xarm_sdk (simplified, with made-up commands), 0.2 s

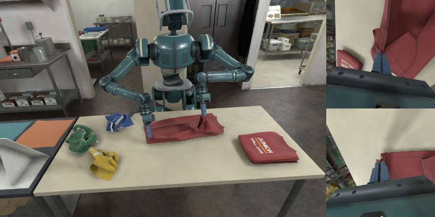R 519 -191 853, 45 8 -89, -88 -15 -45, 4. L 439 132 920, 39 7 -92, -91 -15 -40, 2. Base. Camera 1312 -120 1524, -85 2 -53, 5 100 -5
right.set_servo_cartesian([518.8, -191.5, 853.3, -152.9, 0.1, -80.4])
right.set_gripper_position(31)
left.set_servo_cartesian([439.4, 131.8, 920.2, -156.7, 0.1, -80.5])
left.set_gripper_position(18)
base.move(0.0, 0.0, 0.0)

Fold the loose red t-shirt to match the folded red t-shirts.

right.set_servo_cartesian([514.3, -192.3, 849.2, -149.2, 0.2, -80.4])
right.set_gripper_position(0)
left.set_servo_cartesian([415.2, 127.5, 907.4, -153.6, 0.4, -80.4])
left.set_gripper_position(44)
base.move(-0.2, 0.0, 0.0)
